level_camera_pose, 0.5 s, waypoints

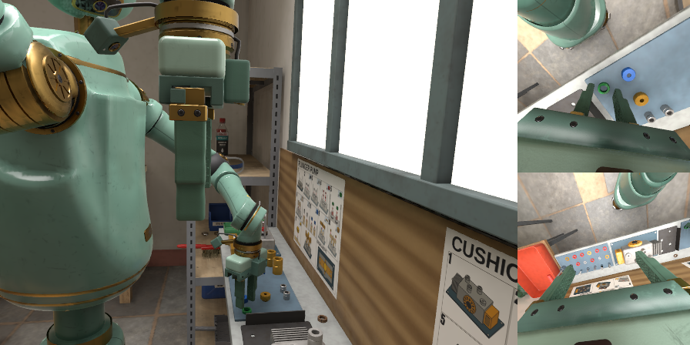R -55 65 309, 0 100 0, -10 0 99, 110. L -19 445 790, -1 100 0, 58 1 81, 35. Base. Camera 480, 0 16 99, 100 -3 0
R486516327500600500490500599110 L495611448499600500558501581035 B500500500

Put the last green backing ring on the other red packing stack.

L496616447
